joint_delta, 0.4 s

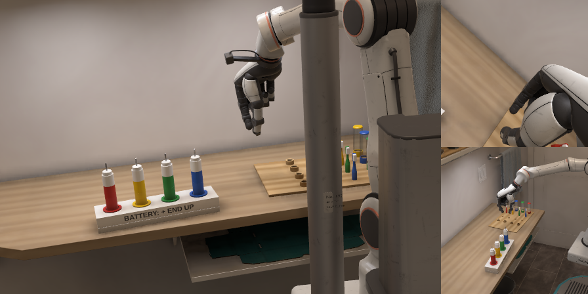R joints -18 5 100 -13 45 -9, 634 206 181, 0 0 -100, 96 28 0, 16, tips 22 38 177, 22 89 178, 9 62 106, -14 57 94, -31 55 84. Torso joints 407. Camera -913 320 639, 95 -2 -31, -4 -100 -8

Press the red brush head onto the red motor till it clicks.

R559526472524500459493t500506499i500496498m500501500r499500500l501500500
